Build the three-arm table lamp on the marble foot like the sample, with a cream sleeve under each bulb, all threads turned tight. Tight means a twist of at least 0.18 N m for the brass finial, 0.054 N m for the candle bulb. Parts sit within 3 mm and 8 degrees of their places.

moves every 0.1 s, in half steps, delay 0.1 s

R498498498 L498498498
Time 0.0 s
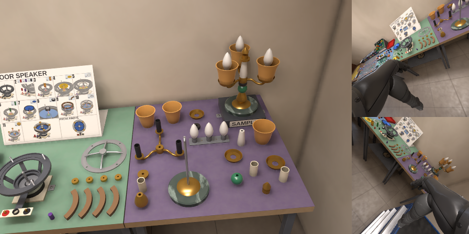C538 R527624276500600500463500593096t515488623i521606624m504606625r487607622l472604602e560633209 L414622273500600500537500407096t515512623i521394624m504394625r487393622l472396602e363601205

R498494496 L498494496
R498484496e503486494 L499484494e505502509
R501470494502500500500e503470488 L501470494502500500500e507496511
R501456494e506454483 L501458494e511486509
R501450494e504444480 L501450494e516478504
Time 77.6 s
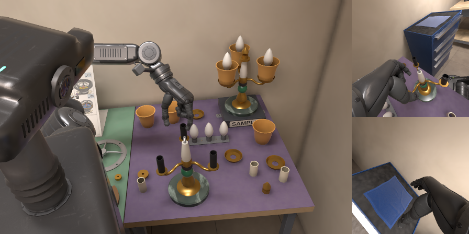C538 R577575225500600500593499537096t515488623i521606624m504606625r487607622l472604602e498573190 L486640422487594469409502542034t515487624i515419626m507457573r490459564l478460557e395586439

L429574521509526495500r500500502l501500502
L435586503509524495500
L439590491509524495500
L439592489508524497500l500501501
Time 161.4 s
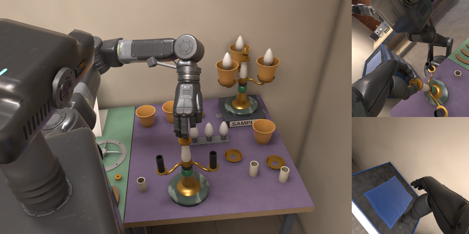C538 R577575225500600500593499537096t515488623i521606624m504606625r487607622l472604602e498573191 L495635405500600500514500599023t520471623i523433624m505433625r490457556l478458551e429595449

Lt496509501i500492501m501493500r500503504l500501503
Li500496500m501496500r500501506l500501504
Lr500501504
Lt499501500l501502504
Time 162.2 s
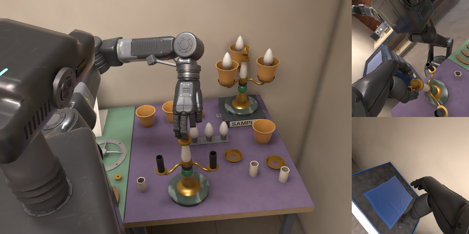C538 R577575225500600500593499537096t515488623i521606624m504606625r487607622l472604602e498573191 L495631405500600500513500599054t515488624i523418625m506418625r490460565l479461559e429594449

L529476509500470500500t500513500i500487500m500487500
L537502514500462500500
L541520514500460500500
L541528514500460500500
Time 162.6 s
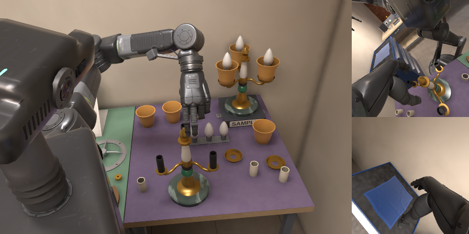C538 R577575225500600500593499537096t515488623i521606624m504606625r487607622l472604602e498573191 L502630407500600500489500599080t515500624i523406625m506406625r490460566l479461559e429594449

L539528514500458500500e494500499
L539528514500458500500
L539528512500460498500
L539530512500460500500
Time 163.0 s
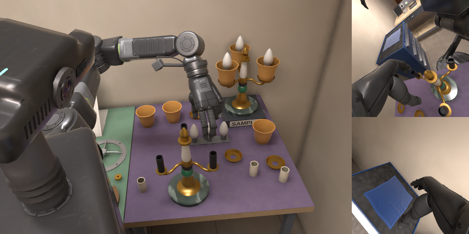C538 R577575225500600500593499537096t515488623i521606624m504606625r487607622l472604602e498573191 L510636410500600500462500592080t515501624i523405625m506405625r490460566l479461559e429594449

L539528512500460500500
L541528514500460498500
L541528514500460498500
L539528514500460500500
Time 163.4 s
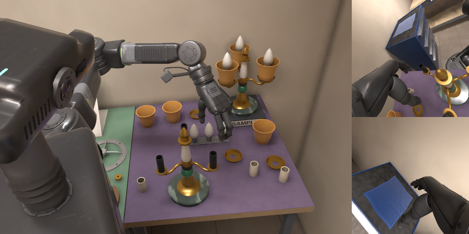C538 R577575225500600500593499537096t515488623i521606624m504606625r487607622l472604602e498573191 L518642412500600500437500578080t515501624i523405625m506405625r490460566l479461559e430596449

L539528512500460500500
L539528512500460498500
L539528512502458498500e512492499
L539528512502458500500e518492500
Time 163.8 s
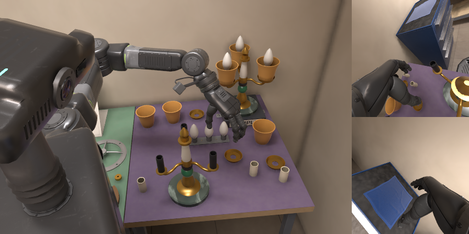C538 R577575225500600500593499537096t515488623i521606624m504606625r487607622l472604602e498573191 L526647415500600500418500557080t515501624i523405625m506405625r490460566l479461559e432596449

L539528512500460500500
L539530512500460500500
L539528514500460498500
L539528514500458498500
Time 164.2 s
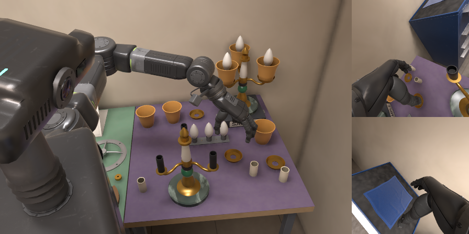C538 R577575225500600500593500537096t515488623i521606624m504606625r487607622l472604602e498573191 L534653417500600500405500532080t515501624i523405625m506405625r490460566l479461559e438595449

L539528514500460500500
L539528512500460500500
L537526512500462500500
L531522509500466500500
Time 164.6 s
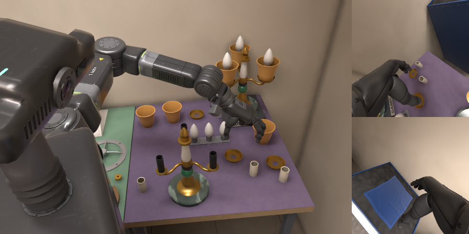C538 R577575225500600500593500537096t515488623i521606624m504606625r487607622l472604602e498573191 L541659419500600500400500505080t515501624i523405625m506405625r490460566l479461559e445596448

L527518509500472500500e535500494
L527520509500470498500e537498492
L531524511502466498500
L537526514500460500500
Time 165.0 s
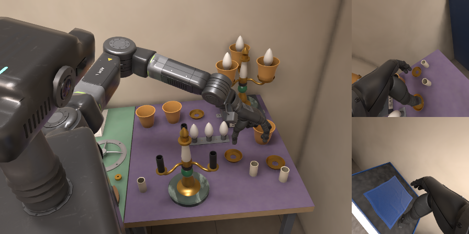C538 R577575225500600500593500537096t515488623i521606624m504606625r487607622l472604602e498573191 L547664421500600500401500483080t515501624i523405625m506405625r490460566l479461559e452596447

L539526512500460500500
L539528512500460500500
L539530512500458500500
L539528514500458500500
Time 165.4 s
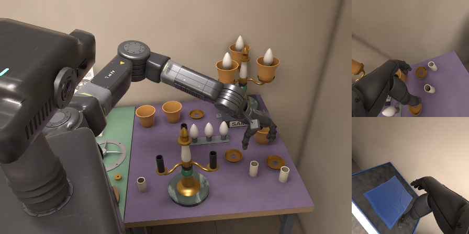C538 R577575225500600500593500537096t515488623i521606624m504606625r487607622l472604602e498573191 L556669424500600499410499456080t515501624i523405625m506405625r490460566l479461559e463600444

L539526514502460500500
L537528514502460500500
L539528512500458498500e560514466
L537528512500458498500
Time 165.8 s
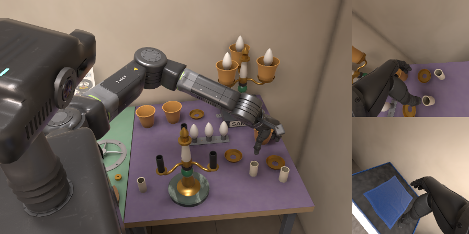C538 R577575225500600500593500537096t515488623i521606624m504606625r487607622l472604602e498573191 L564675426500600500426499432080t515501624i523405625m506405625r490460566l479461559e475603438

L537528514500460500500
L537534514500462500500
L535536512502464500500
L523538509502474500500
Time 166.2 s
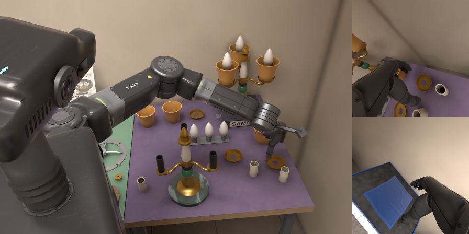C538 R577575225500600500593500537096t515488623i521606624m504606625r487607622l472604602e498573190 L571682428500600500447499415080t515501624i523405625m506405625r490460566l479461559e486608429

L510536505500486500500
L502522504
hold
hold
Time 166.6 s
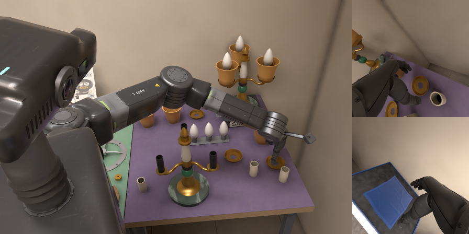C538 R577575225500600500593500537096t515488623i521606624m504606625r487607622l472604602e498573190 L573687429499600500452499412080t515501624i523405625m506405625r490460566l479461559e489612426

hold
hold
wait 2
L496496502
hold
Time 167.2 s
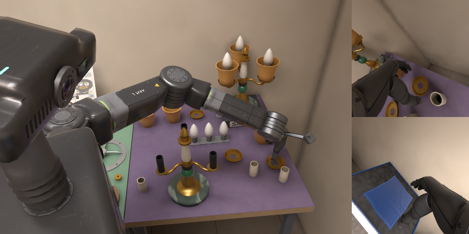C538 R577575225500600500593500537096t515488623i521606624m504606625r487607622l472604602e498573190 L573687429499600500452499412080t515501624i523405625m506405625r490460566l479461559e488612426

hold
hold
L498514498
L498532496
L498546496
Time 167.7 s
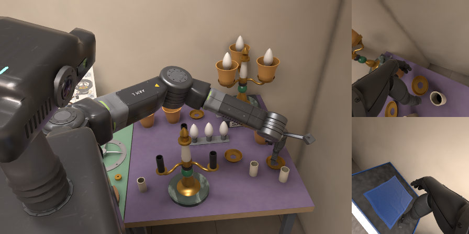C538 R577575225500600500593500537096t515488623i521606624m504606625r487607622l472604602e498573190 L573690428499600500452499412080t515501624i523405625m506405625r490460566l479461559e489613426

L498548500e512522485
L498538500
L498522502
L498508500
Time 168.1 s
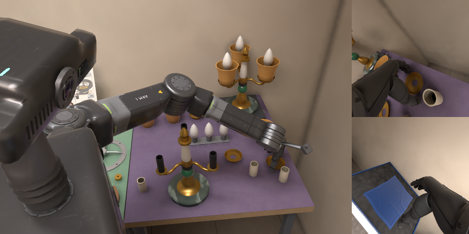C538 R577575225500600500593500537096t515488623i521606624m504606625r487607622l472604602e498573191 L573698428499600500452499412080t515501624i523405625m506405625r490460566l479461559e490617423

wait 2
L498498502
hold
Lt500495500i500507500m500506500
Lt500489500i500513500m500511500
Lt500488500i500513500m500512500
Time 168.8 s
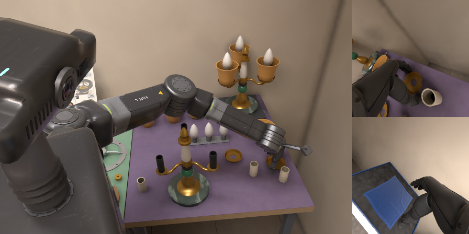C538 R577575225500600500593500537096t515488623i521606624m504606625r487607622l472604602e498573191 L573698428499600500452499412074t515498625i523410625m506409625r490460566l479461559e490617423

Lt500490500i500506500m500505500
Lt500502500i500500501m500505500
Lt500498500i500502500m500501500
Lt500493500i500505500m500503500r500500498l500499498
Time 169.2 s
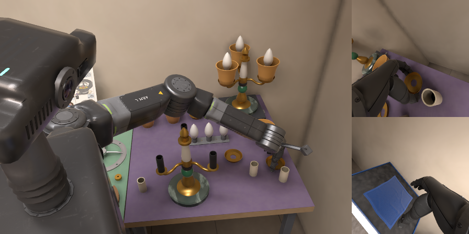C538 R577575225500600500593500537096t515488623i521606624m504606625r487607622l472604602e498573191 L573698428499600500452499412062t515493625i524416626m506417625r490460566l479461559e490617423

Lt501490500r500500497l501500497
Lt501490500i500504500m500504499r500500497l501500497
Li499505500r500500497l501500497
L498486500r500500497
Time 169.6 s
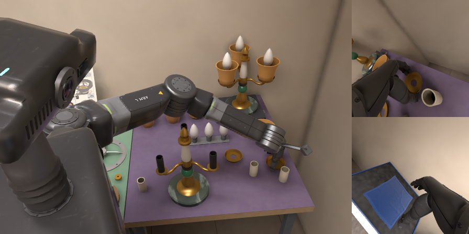C538 R577575225500600500593500537096t515488623i521606624m504606625r487607622l472604602e498573191 L573698428499600500452499412060t515492625i524417625m506417625r490460563l479461556e490617423

L496468500r500500497l500500498
L488444497500498498500r500500497l500500498
L473428487
L454418477500496500500r500499498l500499498e470450537
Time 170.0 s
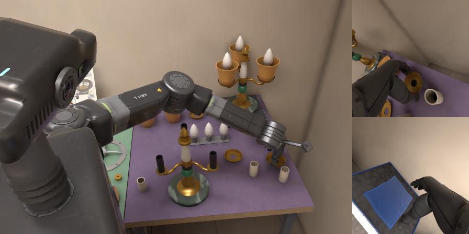C538 R578575225500600500593500537096t515488623i521606624m504606625r487607622l472604602e498573191 L572691428500600500453500412059t515492625i523417626m506417625r490460559l479461554e487612427

L437420467500494502500e466450537
L428424462500494502500e460452536
L424422460500494500500t500491500i500505500r499499498l500499499e460456532
L426422460500492500500e467458525
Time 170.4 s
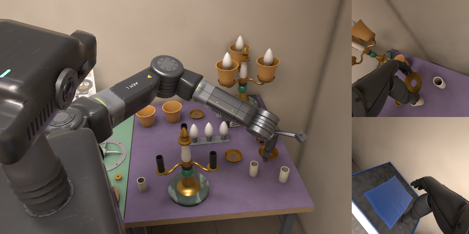C538 R577575225500600500593500537096t515488623i521606624m504606625r487607622l472604602e498573191 L560675421500600500456500410059t515492625i523418626m506417625r490459558l479460552e480603434

L426424460500492502500e470458521
L426426460498494502500r500498499l500499499
L428422462498494502500
L426424462500494502500
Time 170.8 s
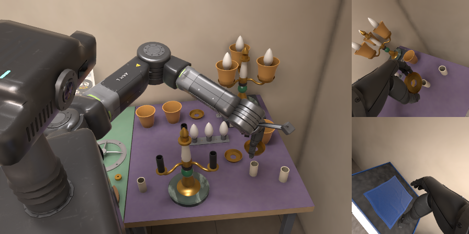C538 R577575225500600500593500537096t515488623i521606624m504606625r487607622l472604602e498573191 L545660412501600500460500408059t515492625i524418626m506417625r490458556l478458551e473595438

L426424460500494502500
L424426458500494502500e481452504
L422432457500494502500e485426494
L418448455500492502500e483410490
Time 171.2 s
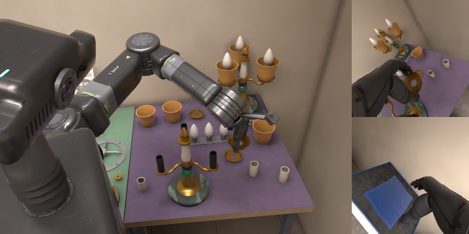C538 R577575225500600500593500537096t515488623i521606624m504606625r487607622l472604602e498573191 L530645404501600500464501407059t515492625i524418626m506417625r490457556l478458551e469585439

L414470455e486414480
L426496462498494502500e494438479
L452514477e501470488
L477520489e509498495
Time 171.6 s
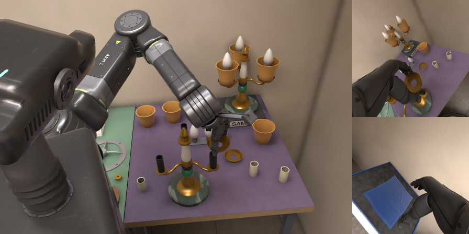C538 R577575225500600500593500537096t515488623i521606624m504606625r487607622l472604602e498573191 L515640396501600500468501405059t515492625i524418626m506417625r490457556l478458551e467573436

hold
L500504502500500502500
hold
hold
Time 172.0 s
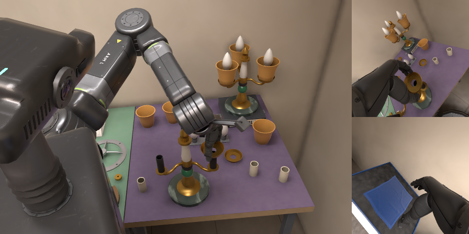C538 R577575225500600500593500537096t515488623i521606624m504606625r487607622l472604602e498573191 L514643395500600500468500405059t515492625i524418626m506417625r490457556l478458551e468574436

hold
L500504502
L500508502
L500512502
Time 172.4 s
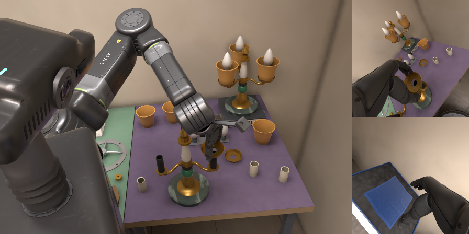C538 R577575225500600500593499537096t515488623i521606624m504606625r487607622l472604602e498573191 L514643395500600500468500405059t515492625i524418626m506417625r490457556l478458551e468574436

L500512502
L500512502
L498510502
L498510502
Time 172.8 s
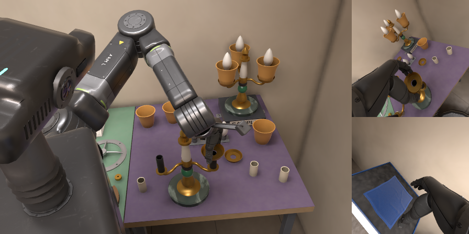C538 R577575225500600500593500537096t515488623i521606624m504606625r487607622l472604602e498573191 L514646395500600500468500405059t515492625i524418626m506417625r490457556l478458551e469575436

L500512502
L500510502
hold
hold
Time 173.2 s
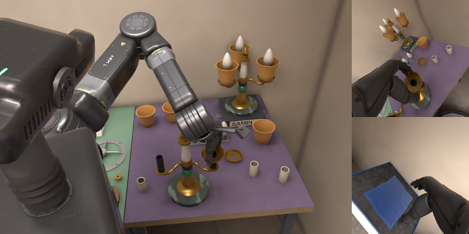C538 R577575225500600500593500537096t515488623i521606624m504606625r487607622l472604602e498573191 L514648395500600500468500405059t515492625i524418626m506417625r490457556l478458551e470577436

L500502502
L500518502
L500536502
L500546502
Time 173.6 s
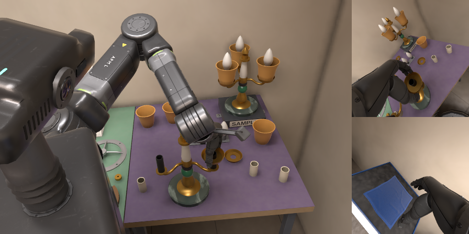C538 R577575225500600500593500537096t515488623i521606624m504606625r487607622l472604602e498573191 L514652395500600500468500405059t515492625i524418626m506417625r490457556l478458551e471579436

L500544502
L498532502
L498518502e506504497
hold
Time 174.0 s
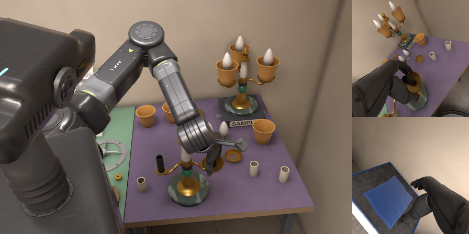C538 R577575225500600500593500537096t515488623i521606624m504606625r487607622l472604602e498573191 L514659395500600500468500405059t515492625i524418626m506417625r490457556l478458551e473582436

hold
L500498502
hold
hold
hold
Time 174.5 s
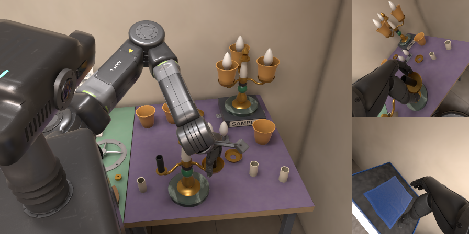C538 R577575225500600500593500537096t515488623i521606624m504606625r487607622l472604602e498573191 L514659395500600500468500405059t515492625i524418626m506417625r490457556l478458551e473582436

hold
L500500502
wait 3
L498500502t500495500i499502500m500502500
L498502502t501500500i500501500m500501500
Lt500501500i500499500m500499500
Lt500502500i500498500m500498500
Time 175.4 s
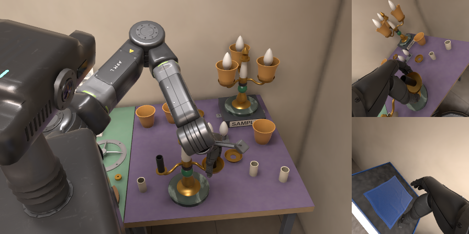C538 R577575225500600500593500537096t515488623i521606624m504606625r487607622l472604602e498573191 L514659395500600500468500405061t515493625i524417626m506417625r490457556l478458551e474582436

Lt500502500i500497500m500497500
L500496502t500503500i500497500m500497500
L500476502t500508500i500490500m500490500r500502504l500502503
L500450504t500506500l500501503
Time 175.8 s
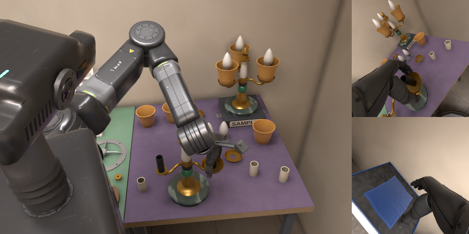C538 R577575225500600500593500537096t515488623i521606624m504606625r487607622l472604602e498573191 L514658395500600500468500405070t515497625i524412626m506412625r490458557l478458551e473582436

L499426506r500502507l501502506
L496416516l501501503
L494434552500504500500r500500504e427474526
L492462590500508500500r500500502l500500502e397500541
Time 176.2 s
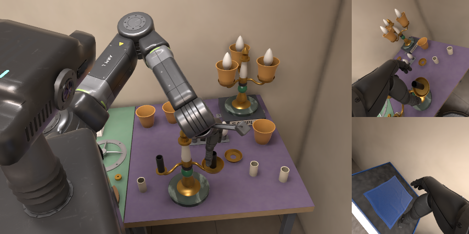C538 R577575225500600500593500537096t515488623i521606624m504606625r487607622l472604602e498573191 L514643399500600500467500405080t515501625i524406626m506406625r490460563l479460556e464575439

L492490614500510500500r500500502e382526548
L489510620500510500500r500500502e385542540
L490526616500510500500l500500502e396548529
L492536614500510500500e405550520
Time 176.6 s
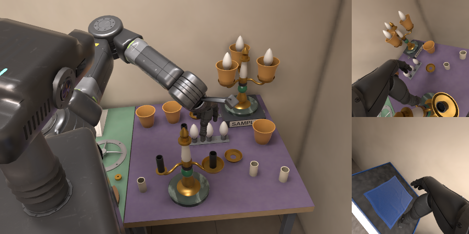C538 R577575226500600500593499537096t515488623i521606624m504606625r487607622l472604602e498573191 L512644422500600499461499408080t515501625i524406626m506406625r490459566l478460558e441582447

L494544608500510500500
L492548608502510498500
L492550608502510498500l501501500
L492550610502510500500
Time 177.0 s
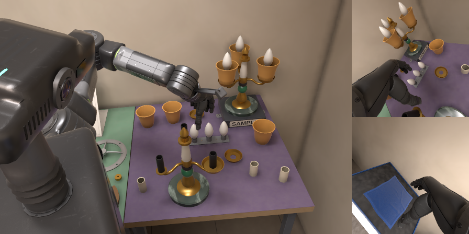C538 R577575225500600500593499537096t515488623i521606624m504606625r487607622l472604602e498573191 L511653443500600500455500411080t515501625i524406626m506406625r490459566l478461559e425592449

L492550610500510500500
L492548608500510498500
L494548608500510498500
L494548608502510498500
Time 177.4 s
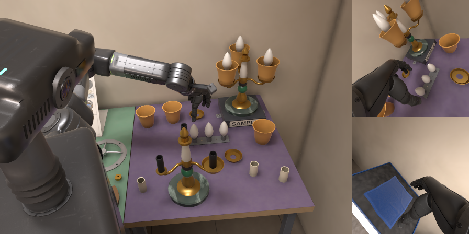C538 R577575225500600500593499537096t515488623i521606624m504606625r487607622l472604602e498573191 L509663465500600499448499414080t515501625i524406626m506406625r490459566l479461559e419597448

L494550608502510500500
L494550608500510500500
L496550608500510500500
L497550606500508498500
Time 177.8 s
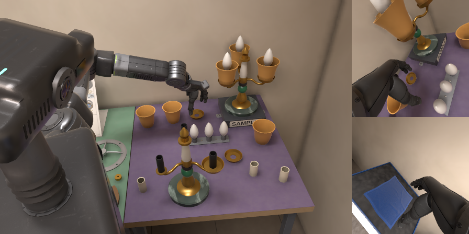C538 R577575225500600500593499537096t515488623i521606624m504606625r487607622l472604602e498573191 L507673487499600499443499418080t515501625i524406626m506406625r490459566l479461559e421599449

L497550600500508498500
L499550588500508498500
L500548558502506498500
L503542526e528526501
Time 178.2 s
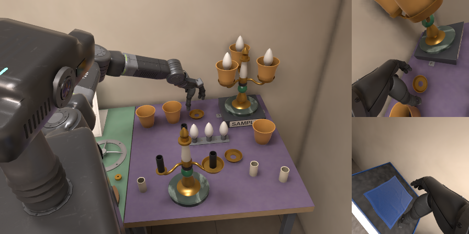C538 R577575226500600500593499537096t515488623i521606624m504606625r487607622l472604602e498573191 L506684505500600500438500421080t515501625i524406626m506406625r490459566l479461559e430601449

L503524506
L504508500
hold
hold
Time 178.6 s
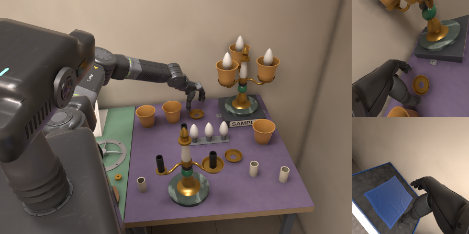C538 R577575226500600500593499537096t515488623i521606624m504606625r487607622l472604602e498573191 L506687506500600500438500421080t515501625i524406626m506406625r490459566l479461559e431604449

hold
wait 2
L502500496
hold
hold
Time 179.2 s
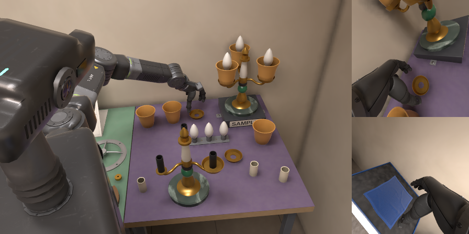C538 R577575226500600500593500537096t515488623i521606624m504606625r487607622l472604602e498573191 L506687506500600500438500421080t515501625i524406626m506406625r490459566l479461559e432604449

L500498500
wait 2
L502514496
L503532494
L503546494
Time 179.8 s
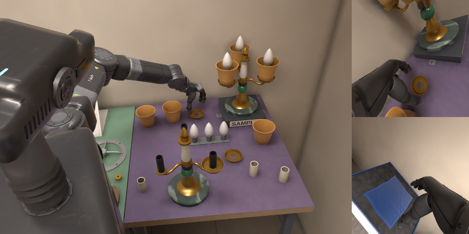C538 R577575226500600500593499537096t515488623i521606624m504606625r487607622l472604602e498573191 L507690505500600500438500421080t515501625i524406626m506406625r490459566l479461559e433605449

L500548498
L502538498
L500524500
hold
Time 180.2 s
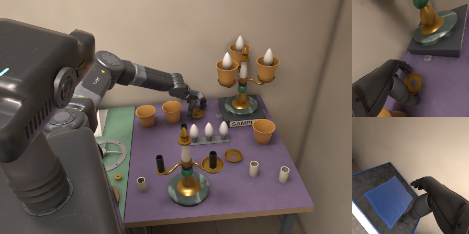C538 R577575226500600500593500537096t515488623i521606624m504606625r487607622l472604602e498573191 L507698504500600500438500421080t515501625i524406626m506406625r490459566l479461559e436608449

hold
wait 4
L500498502
hold
hold
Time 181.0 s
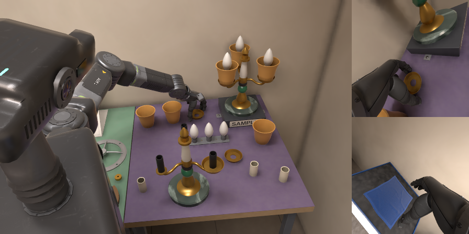C538 R577575226500600500593500537096t515488623i521606624m504606625r487607622l472604602e498573191 L507698505500600500438500421080t515501625i524406626m506406625r490459566l479461559e436608449

hold
Lt500496500i500504500m500506500
Lt500490500i500510500m500511500
Lt500490500i500511500m500512500
Lt500490500i500510500m500505500
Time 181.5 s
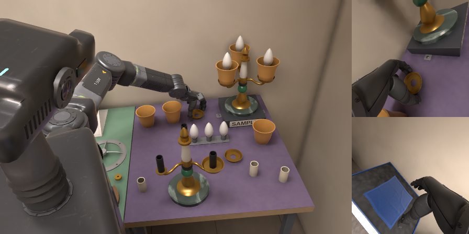C538 R577575226500600500593500537096t515488623i521606624m504606625r487607622l472604602e498573191 L507698505500600500438500421066t515494625i524413626m506414625r490459566l479461559e436608449

Lt500502500i500504500m501500500
Lt500499500i500499500m500501500
Lt500494500i500501500m500504500r500500498l500499498
Lt500491500i499502500r500500497l501500497
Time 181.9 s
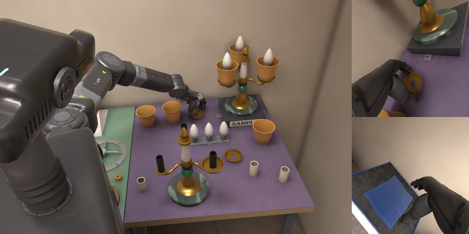C538 R577575226500600500593500537096t515488623i521606624m504606625r487607622l472604602e498573191 L507698505500600500438500421062t515493625i524416626m506416625r490459566l479461559e436608449

Li499504499m500505499r500500497l501500497
Lr500500497l501500497
L500486498t500492499m500505499r500500497
L498466498500502500500r500500497l500500498
